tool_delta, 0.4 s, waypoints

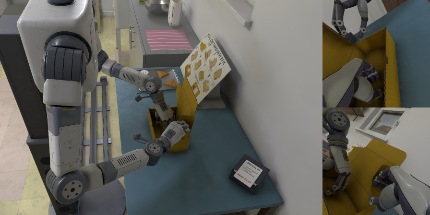R 142 843 786, 43 71 57, 43 -71 56, 28, tips 15 25 124, 21 68 126, 4 69 126, -13 69 121, -27 71 109. L 77 943 905, 1 100 -1, -62 1 78, 24, tips 15 -27 124, 21 -67 125, 4 -67 125, -12 -67 122, -28 -69 109. Base. Camera 1761, 5 67 74, 100 -8 0

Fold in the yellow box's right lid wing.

R497500501501498502501t500499499i500500500m500502500l500500500 L500500510501500500484t500495500i500500500m500500499l501500500 B500500500
